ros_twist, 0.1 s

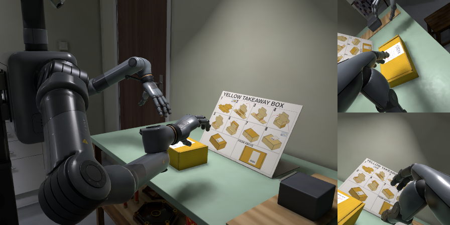R 498 -222 971, 74 23 -63, 66 -3 75, 60, tips 17 8 124, 27 85 125, 6 85 125, -16 84 121. L 540 129 981, 0 12 -99, -14 98 12, 96, tips 17 36 107, 32 -134 106, 6 -136 115, -21 -135 106. Base. Camera -109 -876 1261, 58 78 -23, 80 -60 2

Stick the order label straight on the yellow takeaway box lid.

right_twist: {linear: {x: 0.000, y: 0.000, z: 0.000}, angular: {x: 0.00, y: 0.00, z: 0.00}}
right_gripper: {position: 0.060}
right_thumb: {thumb_x: 0.000, thumb_y: 0.000, thumb_z: 0.000}
right_index: {index_x: 0.000, index_y: 0.000, index_z: 0.000}
right_middle: {middle_x: 0.000, middle_y: 0.000, middle_z: 0.000}
right_ring: {ring_x: 0.000, ring_y: 0.000, ring_z: 0.000}
left_twist: {linear: {x: -0.013, y: 0.057, z: 0.019}, angular: {x: 0.00, y: 0.00, z: 0.00}}
left_gripper: {position: 0.096}
left_thumb: {thumb_x: 0.000, thumb_y: 0.000, thumb_z: 0.000}
left_index: {index_x: 0.000, index_y: 0.000, index_z: 0.000}
left_middle: {middle_x: 0.000, middle_y: 0.000, middle_z: 0.000}
left_ring: {ring_x: 0.000, ring_y: 0.000, ring_z: 0.000}
cmd_vel: {linear: {x: 0.000, y: 0.000}, angular: {z: 0.00}}
